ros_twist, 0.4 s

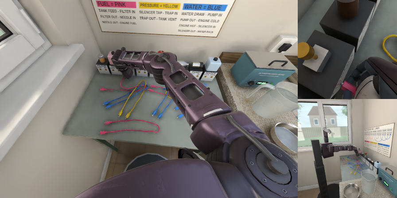R 683 -33 30, 63 39 -67, -26 -70 -66, 1, tips 12 31 89, 15 51 91, 5 38 52, -9 36 46, -19 35 43. Base. Head -18 56. Camera 117 -22 529, 53 -17 -83, -31 -95 0

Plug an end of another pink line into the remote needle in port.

twist: {linear: {x: -0.024, y: 0.009, z: -0.003}, angular: {x: 0.02, y: 0.06, z: 0.04}}
gripper: {position: 0.001}
thumb: {thumb_x: -0.002, thumb_y: -0.015, thumb_z: 0.005}
index: {index_x: -0.003, index_y: 0.016, index_z: 0.005}
middle: {middle_x: 0.000, middle_y: 0.000, middle_z: 0.000}
ring: {ring_x: 0.000, ring_y: 0.000, ring_z: 0.000}
little: {little_x: 0.000, little_y: 0.000, little_z: 0.000}
cmd_vel: {linear: {x: 0.001, y: 0.000}, angular: {z: -0.001}}
head: {pan: 0.00, tilt: 0.00}
